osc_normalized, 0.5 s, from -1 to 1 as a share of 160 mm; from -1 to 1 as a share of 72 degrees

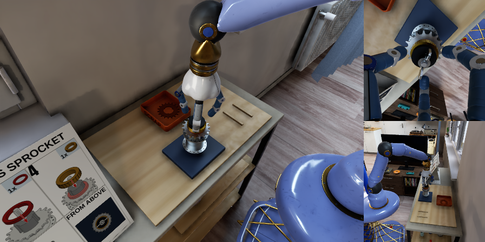R 485 83 172, 1 1 -100, -99 12 0, 61, tips 0 -38 146, 33 19 147, -33 19 147. Camera 311 477 635, 32 -58 -75, -86 -51 2

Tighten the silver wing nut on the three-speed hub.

[-0.001, -0.001, -0.003, 0.000, -0.001, 0.036, 0.23, 0.000, 0.024, 0.000, -0.023, -0.007, 0.000, 0.026, -0.013, 0.001]
